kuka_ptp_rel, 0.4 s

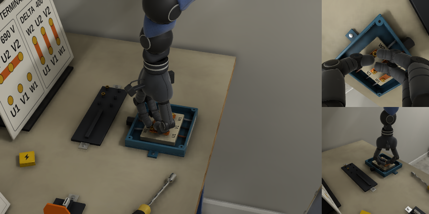R joints 120 28 -133 118 -55 11 -167, 668 -148 838, 0 0 -100, 94 -33 0, 1, tips 0 -13 160, 15 11 161, -15 9 159. Torso joints 591. Base. Camera -25 680 1718, 50 -62 -60, -77 -64 2

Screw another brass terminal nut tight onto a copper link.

PTP_REL {A1 -0.44, A2 -0.09, A3 -0.08, A4 -0.15, A5 0.14, A6 -0.38, A7 -0.05}
GRIP(0.0)
SET_thumb({thumb_x 0.0, thumb_y 1.1, thumb_z -1.1})
